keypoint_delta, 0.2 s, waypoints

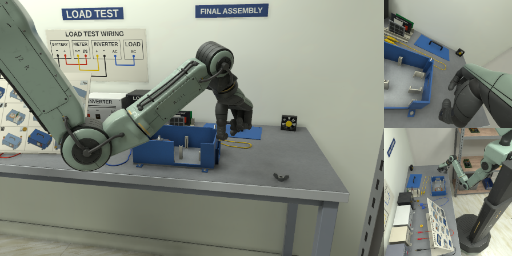R 109 281 785, -1 100 -1, 60 1 80, 15, tips 22 32 128, 23 81 131, 8 52 89, -14 48 80. Base. Camera 381, 0 30 95, 100 0 0

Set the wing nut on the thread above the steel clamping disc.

R548507476502500495502499506t500500500i500499499m500500499r500500500 B500500500
